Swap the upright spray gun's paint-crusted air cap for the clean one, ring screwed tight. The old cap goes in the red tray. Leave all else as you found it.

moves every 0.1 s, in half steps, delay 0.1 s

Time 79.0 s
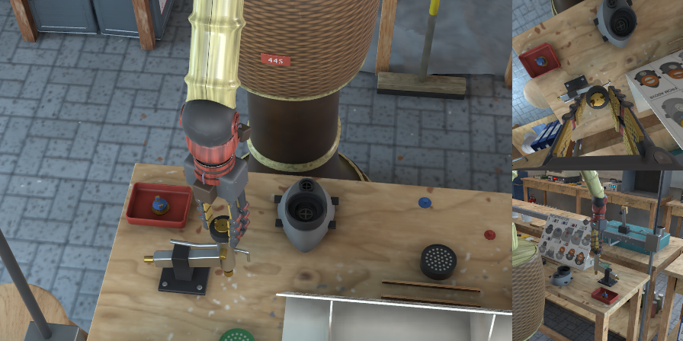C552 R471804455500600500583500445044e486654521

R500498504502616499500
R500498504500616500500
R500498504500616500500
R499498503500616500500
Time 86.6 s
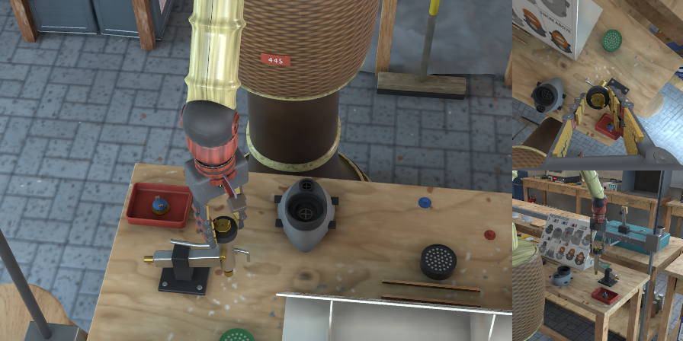C552 R471804455500600500408500460044e486654521

hold
R499496503
hold
R499496503500492500500
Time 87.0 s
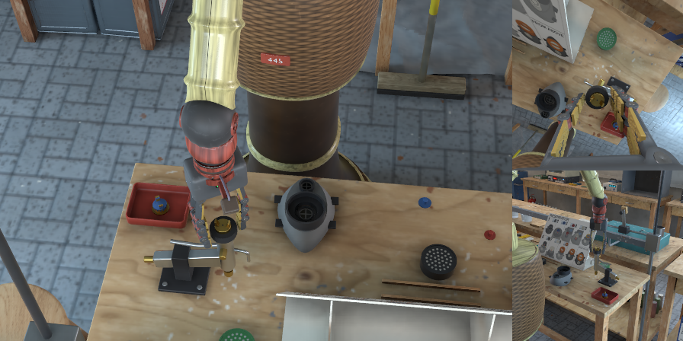C552 R471804455500600500407500464054e486654521

R499498503500454500500
R499498503499414498500
R499496503499390498500
R498496504498386501500
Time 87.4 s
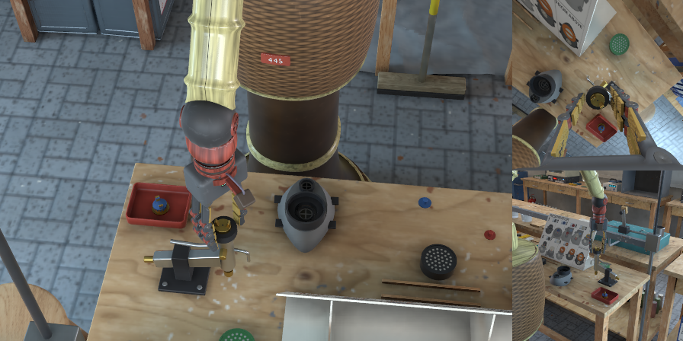C552 R471804455500600500428500430054e486654521

R498496504498384501500
R499498503500384500500
R499496503500384500500
R499498503500386500500
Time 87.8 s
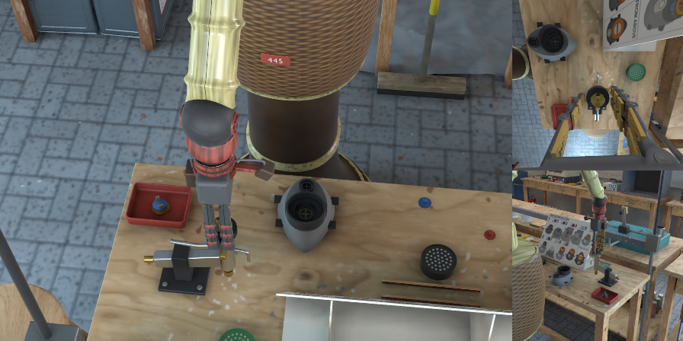C552 R471804455500600500503500400054e486654521

R499496503500386500500
R499496503500386500500
R498496501498384501500
R498498504498384501500
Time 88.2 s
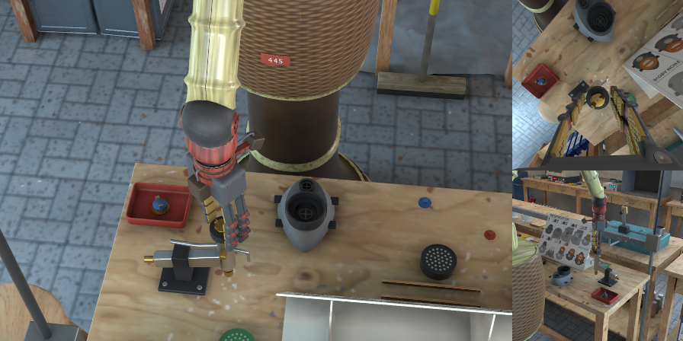C552 R471804455500600500575500434054e486654521

R498498504500386500500
R499496503500386500500
R498496501499386498500
R499496503500384500500
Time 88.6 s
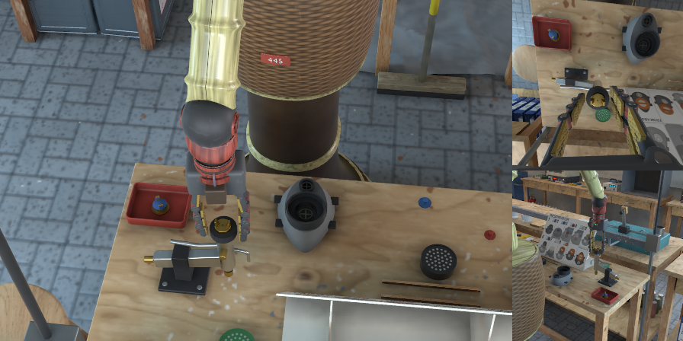C552 R471804455500600500599500511054e486654521

R498498504498384501500
R499498503498386501500
R499496503500386500500
R498496501500386500500
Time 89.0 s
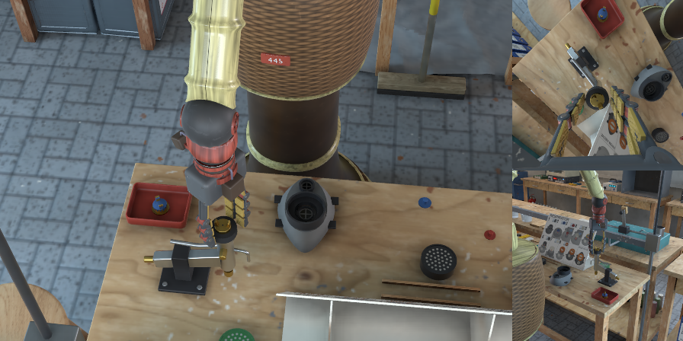C552 R471804455500600500560500580054e486654521

R498496501500384500500
R499498503499384498500
R499496503497386499500
R498496504498392501481
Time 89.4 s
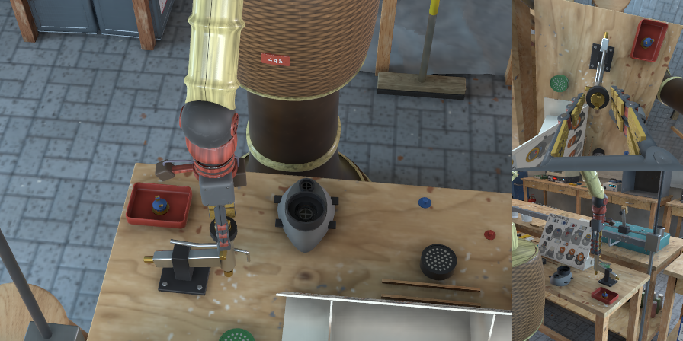C552 R471804455500600500481500598054e486654521

R498496504498424501500
R499496503500462500500
hold
hold
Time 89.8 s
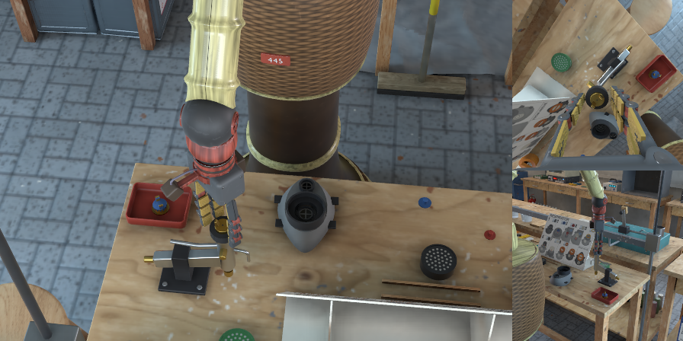C552 R471804455500600500440500580053e486654521

hold
hold
hold
hold
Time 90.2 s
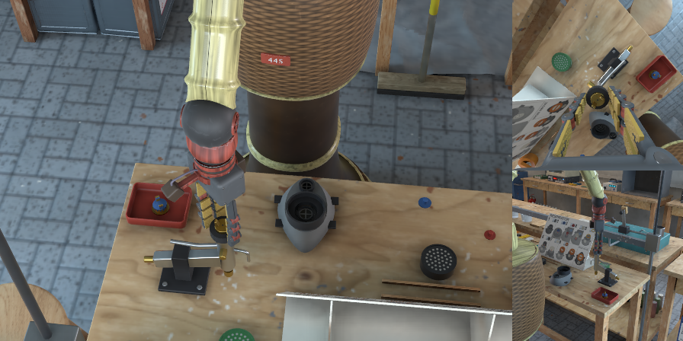C552 R471804455500600500440500580045e486654521

R498498504500514500500
R498498504500536500500
R498498504500570500500
R498498504500598500500
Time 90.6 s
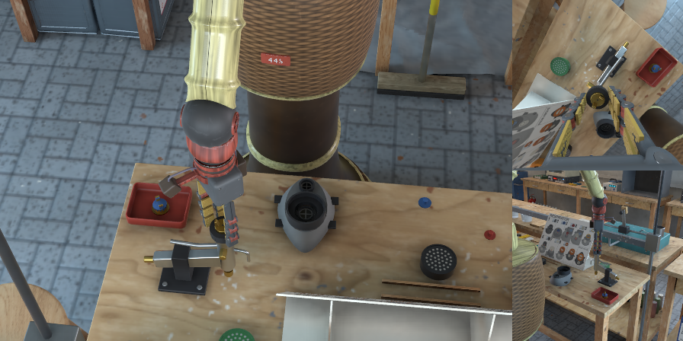C552 R471804455500600500454500589044e486654521

R498498504502612499500
R498498504502614499500
R498498504500616500500
R498498504500616500500
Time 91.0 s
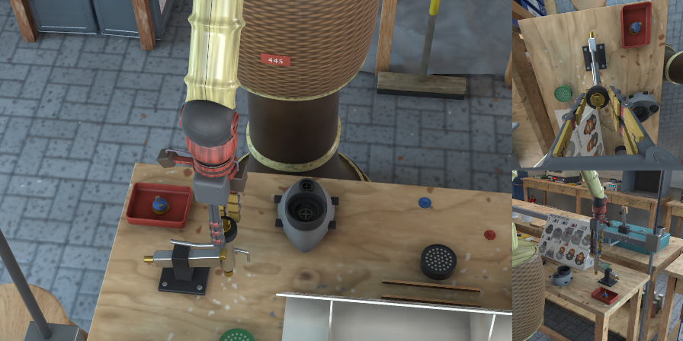C552 R471804455500600500531500595044e486654521

R498498504502616499500
R498498504502616499500
R498498504502616499500
R498498504502616499500
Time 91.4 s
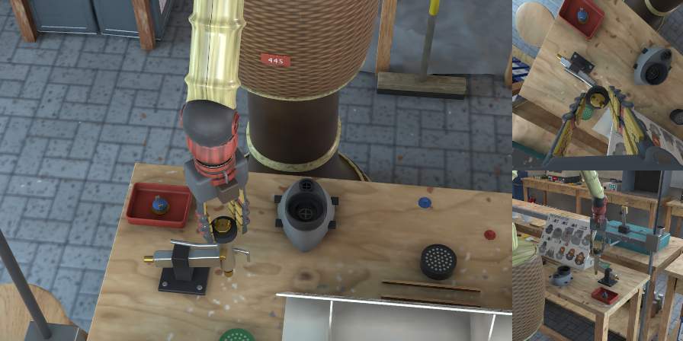C552 R471804455500600500591500541044e486654521

R498498504502616499500
R498498504501616497500
R498498504501616497500
R498498504501616497500
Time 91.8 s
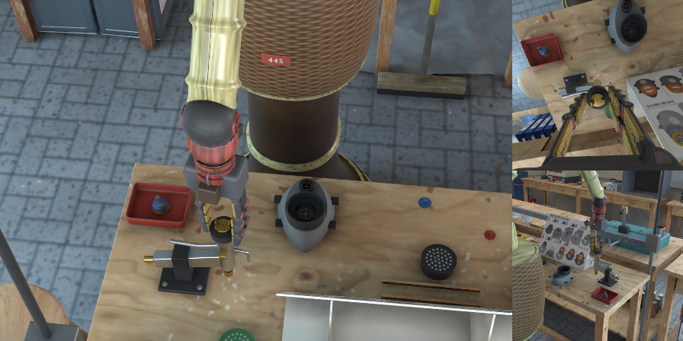C552 R471804455499600500592500460044e486654521

R498498504501616497500
R498498504499616498500
R498498504499616498500
R498498504499616498500
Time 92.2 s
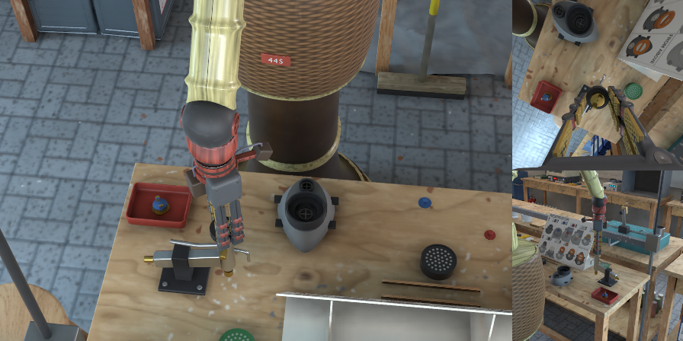C552 R471804455500600500533500406044e486654521

R498498504499616498500
R498498504500616500500
R498498504500616500500
R498498504500616500500
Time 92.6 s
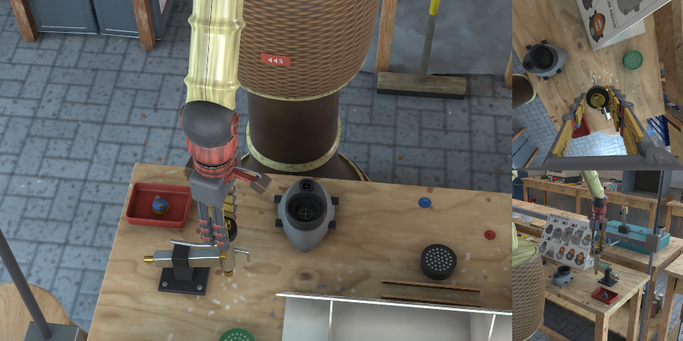C552 R471804455500600500452500412044e486654521

R498498504500616500500
R498498504500608500510
R498498504500568500500
R498498504500526500500
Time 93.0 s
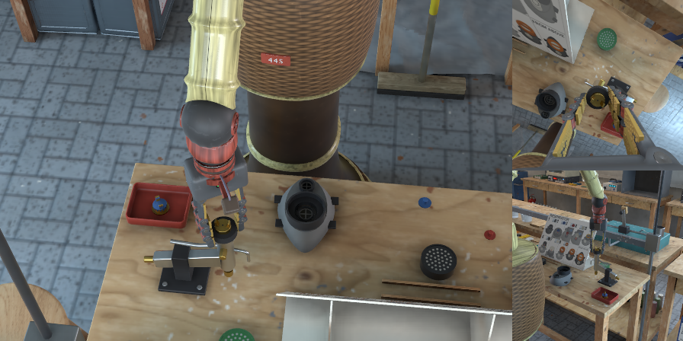C552 R471804455500600500404500471044e486654521

hold
R499498503500500500500
hold
R498496501500492500500
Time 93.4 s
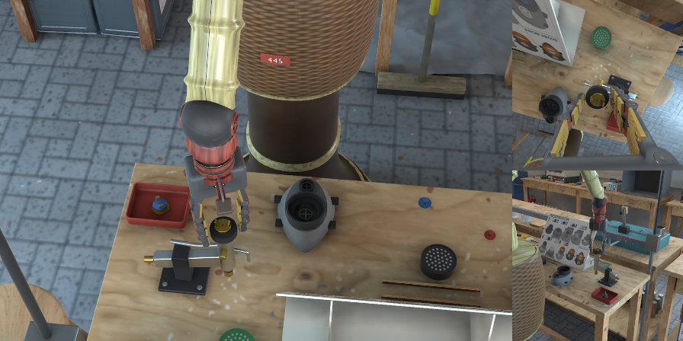C552 R471804455500600500403500476054e486654521

R498496501500454500500
R499496503500412500500
R499496503500390500500
R499496503499386498500
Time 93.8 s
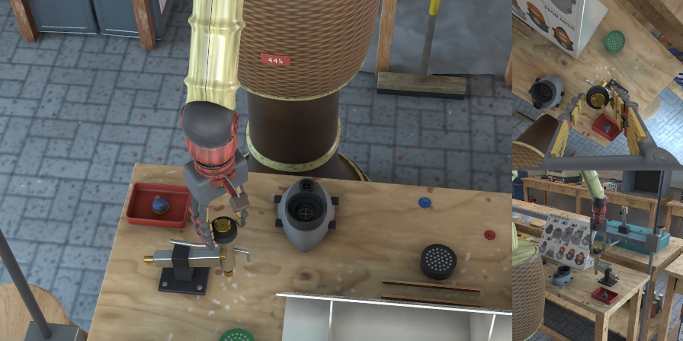C552 R471804455500600500421500439054e486654520

R498496501499384498500
R497496502498384501500
R498496504498384501500
R499498503500386500500
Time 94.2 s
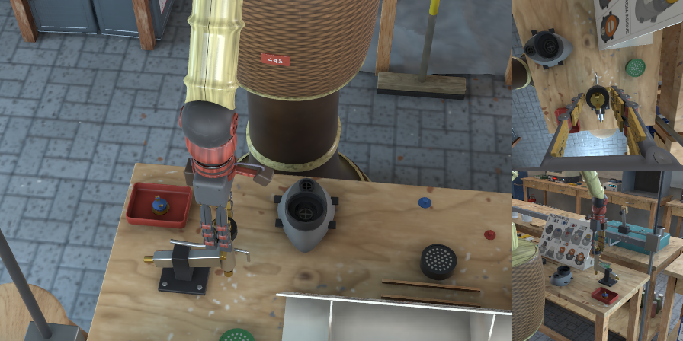C552 R471804455500600500491500400054e486654521

R499498503500386500500
R498498501500386500500
R499496503500384500500
R499496503500384500500
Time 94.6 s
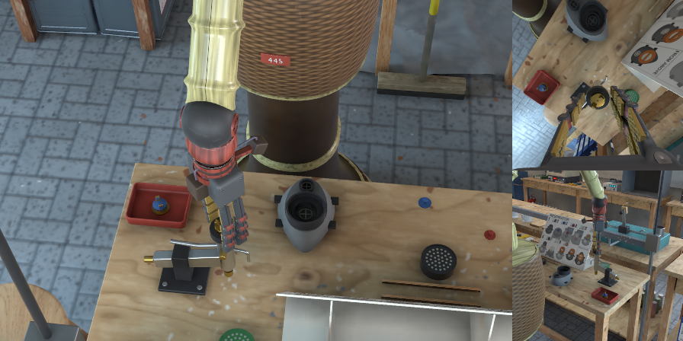C552 R471804455500600500567500426054e486655520

R499496503497386499500
R499496503497386499500
R498496504500384500500
R498498504500384500500
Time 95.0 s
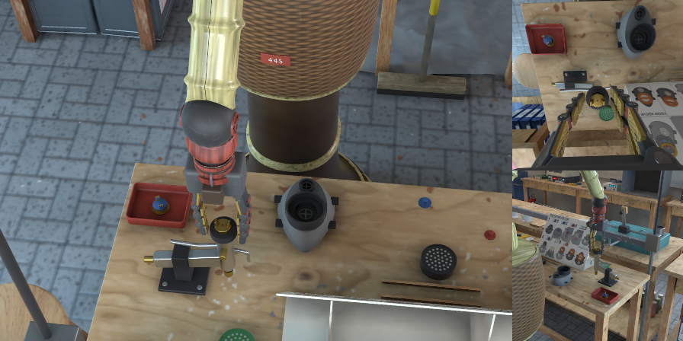C552 R471804455500600499600500499054e486654521

R498498501500386500500
R498498501498386501500
R498496501498386501500
R499496503498384501500
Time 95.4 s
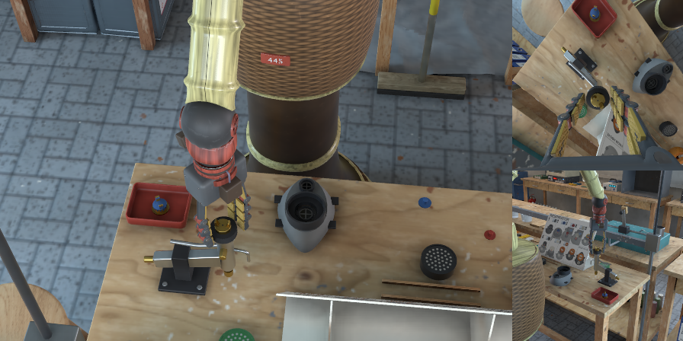C552 R471804455500600500569500573054e486655521

R499496503500384500500
R499496503500386500500
R499498503499386498500
R499498503499392498481
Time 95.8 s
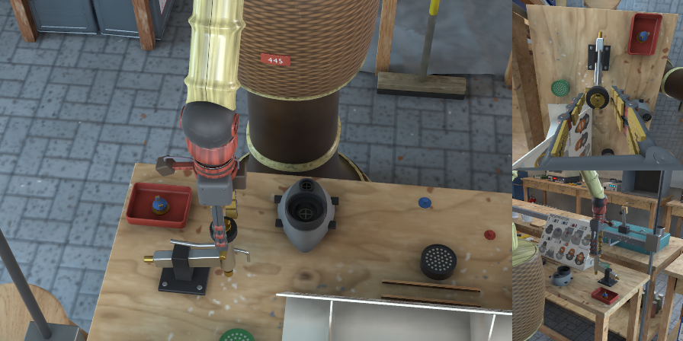C552 R471804455500600500493500600054e486655520

R498498504500424500500
R498496504498462501500
hold
R499496503
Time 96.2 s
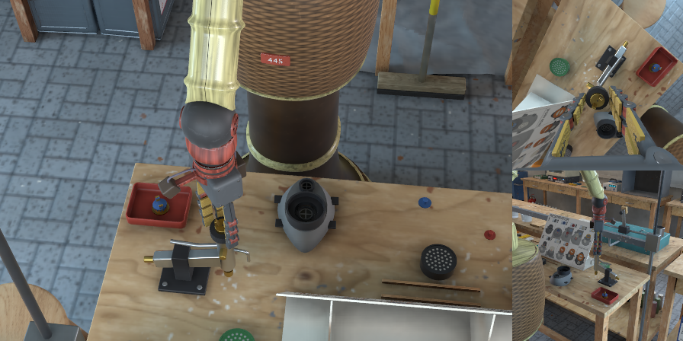C552 R471804455500600500449500586046e486655521

R498496504500500500500
hold
hold
hold
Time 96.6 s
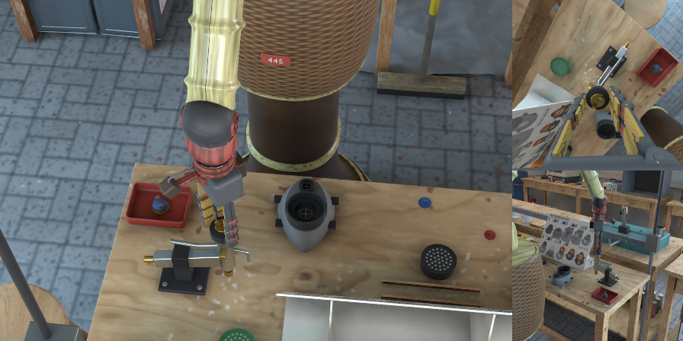C552 R471804455500600499449500586045e486655521

R498496504500516500500
R498496504502536499500
R498496504502568499500
R498496504502594499500
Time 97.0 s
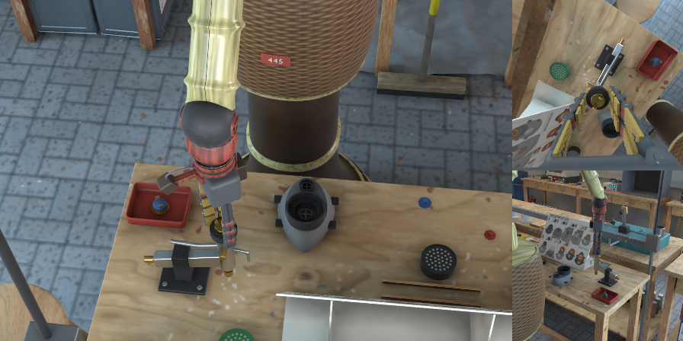C552 R471804455500600500464500593044e486655521

R498496504500608500500
R499496503502610499500
R499496503502612499500
R499496503502612499500
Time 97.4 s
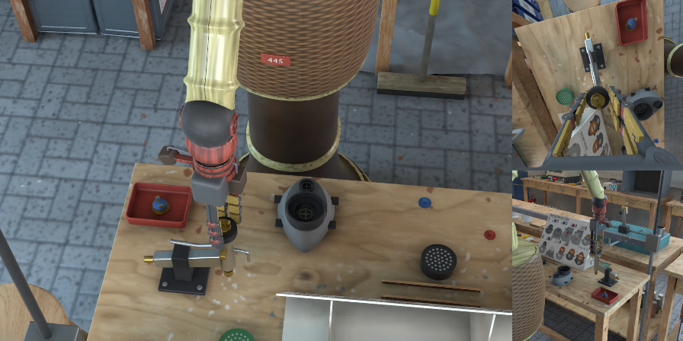C552 R471804455500600499539501592044e486654521

R499496503502612499500
R499496503502610499500
R499496503502610499500
R499496503501612497500
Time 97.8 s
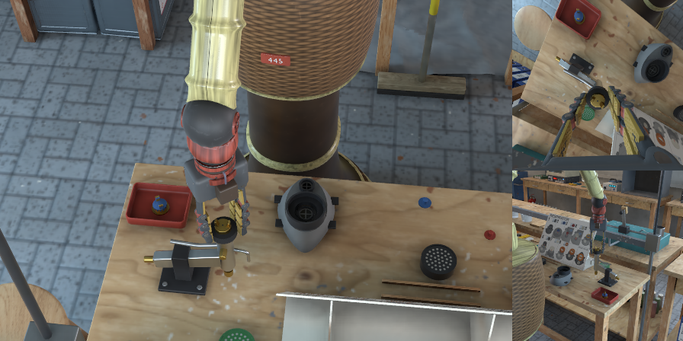C552 R471804455499600499593501537044e486654521

R499496503501612497500
R499496503501612497500
R498496501501612497500
R498496501501610497500
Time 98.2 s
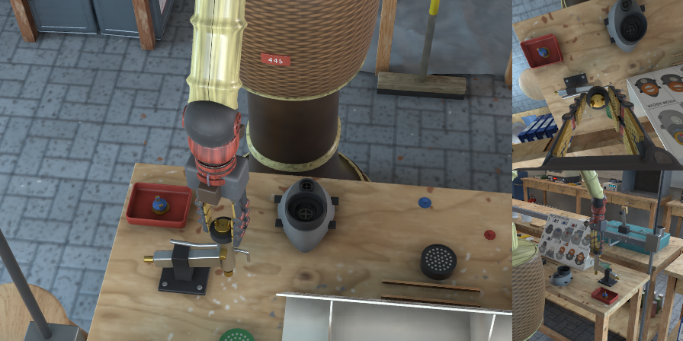C552 R471805455499600500591501459044e486654521

R498496501501610497500
R497496502501612497500
R497496502499612498500
R497496502499612498500
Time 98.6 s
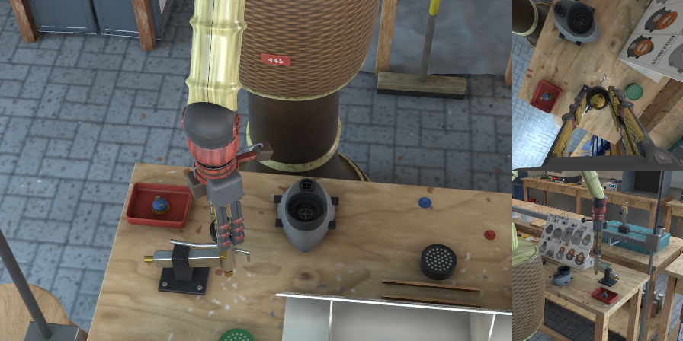C552 R471805455499600501534501406044e486655520

R497496502499612498500
R497496502499608498500
R497496502499598498500
R498496504499584498500
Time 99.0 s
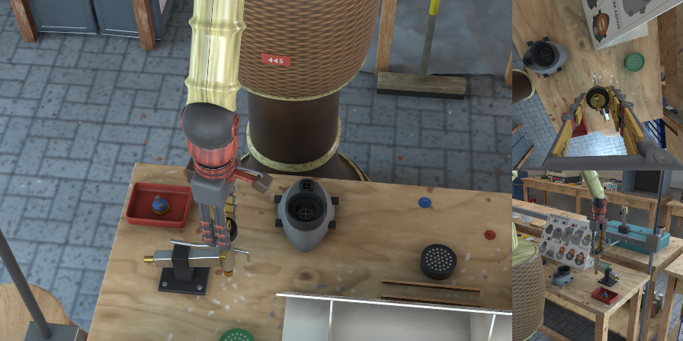C552 R471805455500600500458500409044e486655520

R498496504500568500500
R498496504500554500500
R498496504500542500500
R498496504500532500500
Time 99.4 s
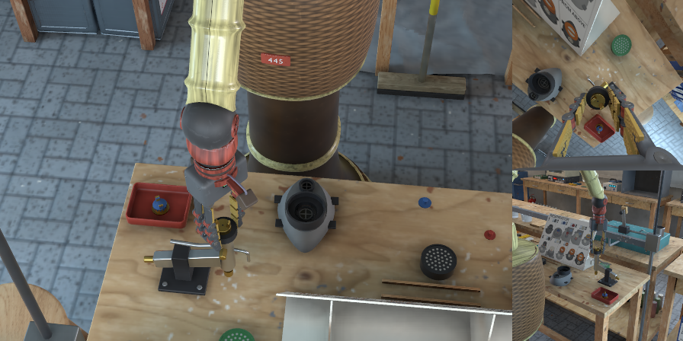C552 R471805455500600500422500437044e486655520

R498496504500522500500
R498496504500514500500
R498496504500508500500
R498496504500508500500
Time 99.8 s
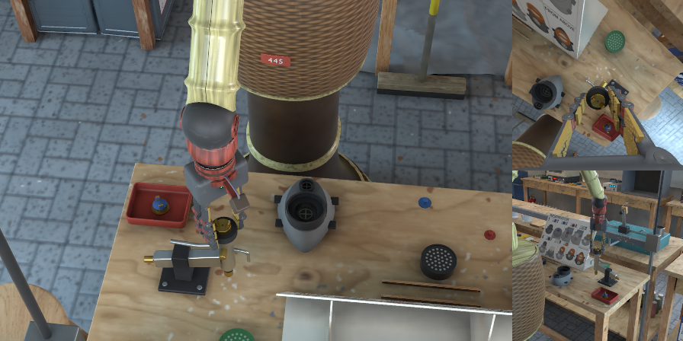C552 R471805455500600500415500448044e486655520

R498496504500508500500
R498496504500508500500
R498496504500506500500
R498496504500506500500
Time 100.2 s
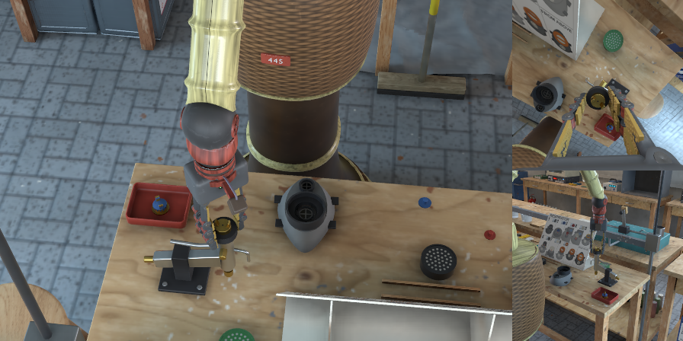C552 R471805455500600500412500452044e486655520

R498496504500506500500
R498496504500506500500
R498496504500506500500
R498496504500506500500
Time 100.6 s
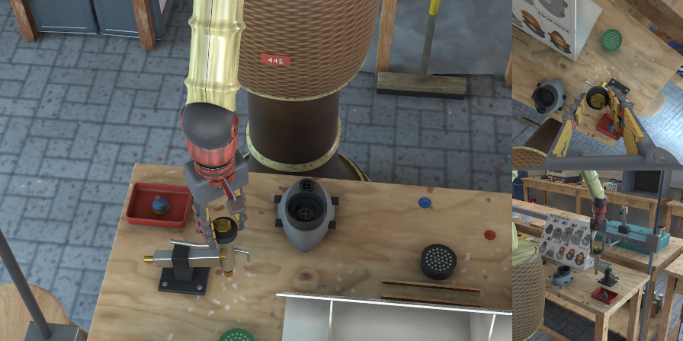C552 R471805455500600500411500455044e486655520

R498496504500510500500
R499496503500500500500
hold
hold
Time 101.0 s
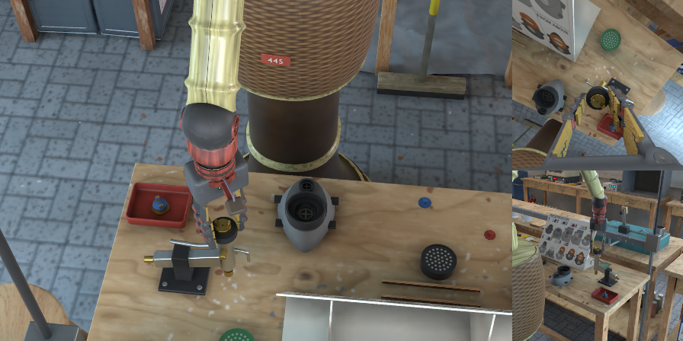C552 R471805455500600500410500457044e486655520

R498496504
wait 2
R498496504500504500500
R498496504500508500517
R498496504500508500500
hold
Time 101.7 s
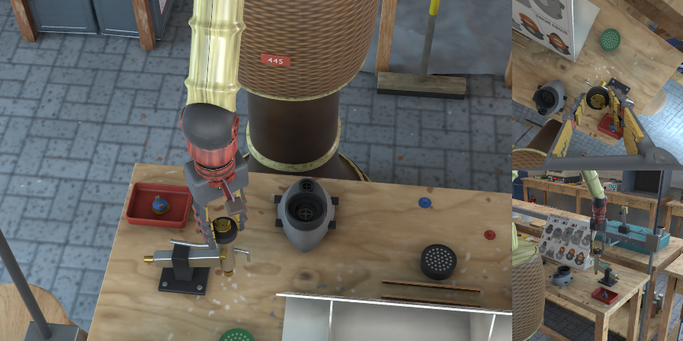C552 R471805455500600501409500458045e486655520

hold
hold
hold
hold
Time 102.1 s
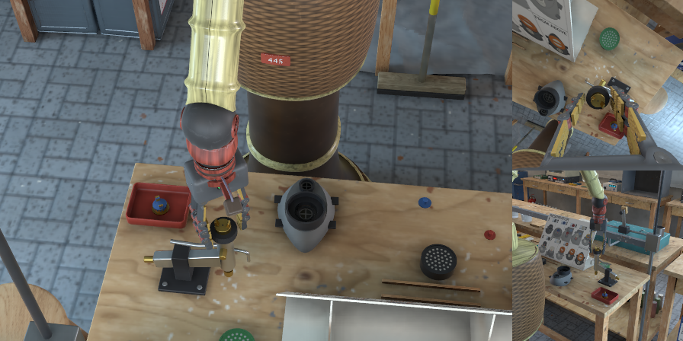C552 R471805455500600501408500460059e486655520

hold
R501494502
R499480503
R499462503500500500538
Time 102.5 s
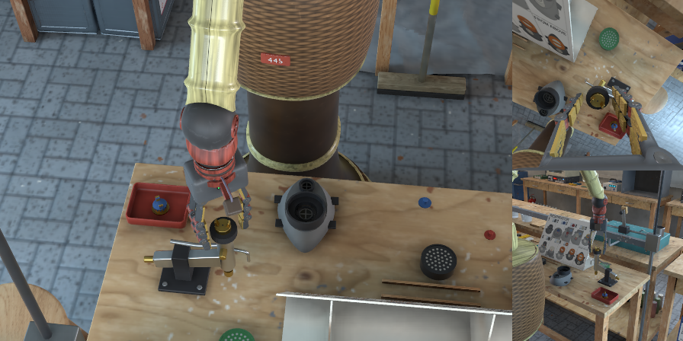C552 R471805455500600501408500460062e486655520

R498440504
R500426512
R503416531
R510418553
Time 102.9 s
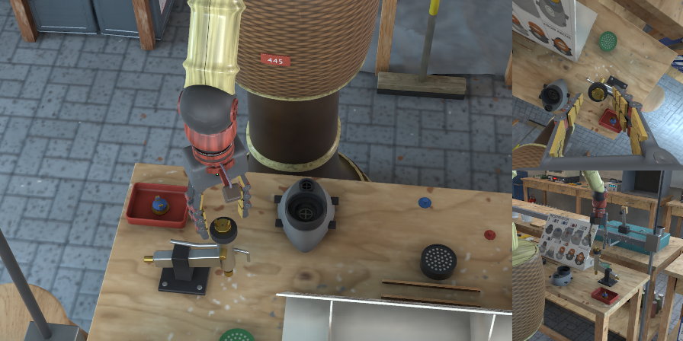C552 R471794456500600500408500460066e487648525

R511430562
R511446557
R507464543502500499500
R505476526
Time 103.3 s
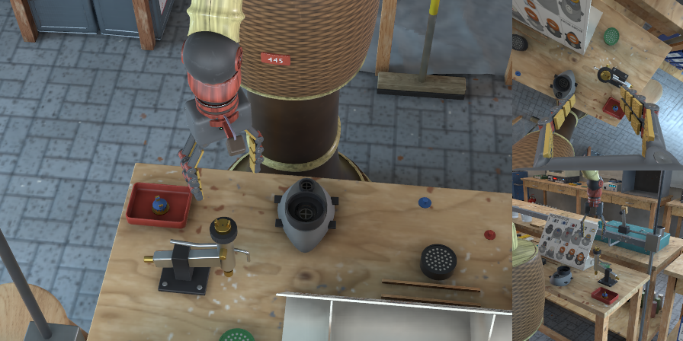C552 R474780467500600500408499460098e490636538

R500488512
hold
hold
hold
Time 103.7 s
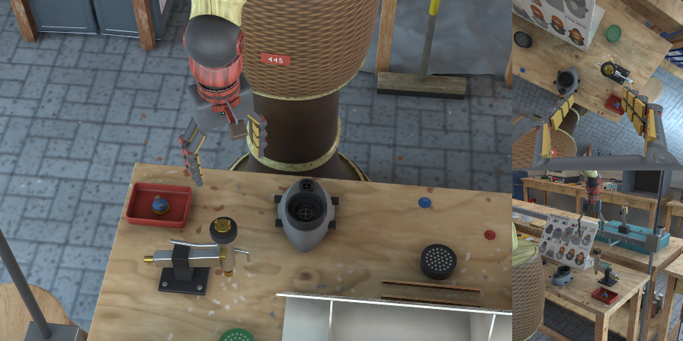C552 R474777470500600500408500460100e490633541

hold
hold
hold
hold
